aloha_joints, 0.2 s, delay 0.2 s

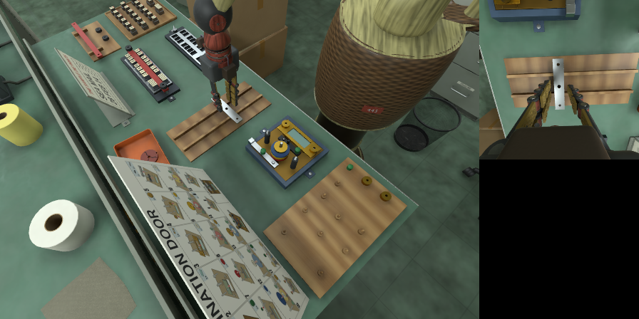R joints 59 21 37 93 0 29 -113, 305 -458 55, 0 0 -100, 81 -59 0, 37. Torso joints 310. Base. Camera 784 -268 635, -44 -15 -88, -24 97 -4
[1.031, 0.362, 0.646, 1.621, -0.002, 0.507, -1.975, 0.28, 0.310, 0.000, 0.000, 0.000]

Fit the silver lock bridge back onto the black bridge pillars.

[1.030, 0.383, 0.656, 1.610, -0.003, 0.486, -1.972, 0.28, 0.310, 0.000, 0.000, 0.000]
